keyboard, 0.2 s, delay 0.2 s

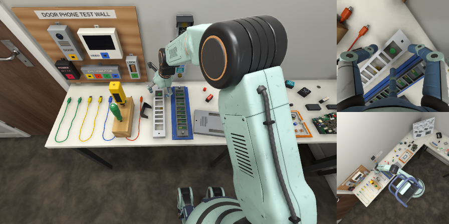R -45 614 515, -20 96 19, 94 13 33, 76, tips 0 -46 147, 40 23 147, -39 23 146. Base. Camera 682, 0 85 52, 100 0 0

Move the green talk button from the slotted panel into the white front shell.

-
